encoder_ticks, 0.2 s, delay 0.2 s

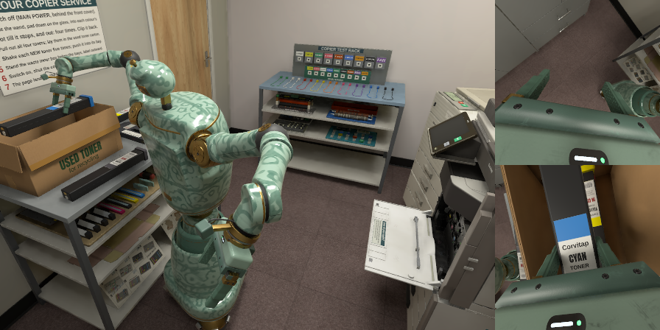R joints 43 135 -47 92 -52 80 -80, 331 -601 1121, 43 17 -88, 38 -92 1, 62. L joints 22 118 -26 66 -57 91 -93, 414 644 1104, 45 -27 -85, -50 -87 2, 100. Torso joints 253. Base. Camera 654 1011 1629, -60 -62 -50, -72 69 0
2535,3588,1517,3100,1454,2954,1136,62,2298,3392,1754,2803,1395,3085,990,100,253,0,0,2048

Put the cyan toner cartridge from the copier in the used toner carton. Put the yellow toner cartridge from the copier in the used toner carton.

2597,3550,1395,3246,1448,2755,1222,51,2513,3308,1521,2940,1483,2944,916,100,253,0,0,2048
